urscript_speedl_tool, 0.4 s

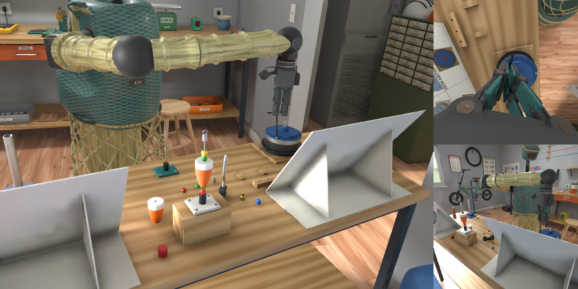R 236 433 1173, 1 100 0, 3 0 100, 3. Camera 613, 2 44 90, 100 -5 0

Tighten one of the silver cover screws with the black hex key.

speedl(in_tool([-0.013, 0.002, 0.003, 0.00, 0.00, -0.01]), a=5)
rq_move(255)
